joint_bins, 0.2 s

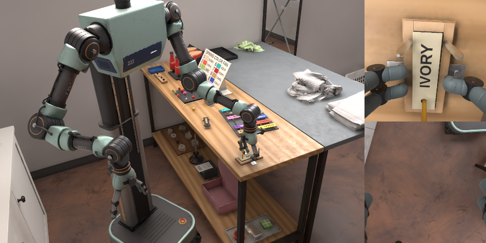R joints -15 39 112 38 -92 -76, 347 -385 146, 0 0 -100, 0 100 0, 126, tips 0 -75 146, 12 74 147, -12 74 147. L joints 19 -1 59 -1 -78 151, 507 233 17, 0 1 -100, 87 -49 0, 37, tips 0 28 129, 12 -26 130, -12 -27 131. Torso joints 892. Base. Camera 1056 -906 976, -55 66 -51, 79 60 -7

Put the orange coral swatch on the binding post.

128 128 128 128 128 128 255 128 128 128 128 128 128 128 128 128 126 128 140 128 118 128 74 128 128 128 128 128 128 128 128 128 128 128 128 128
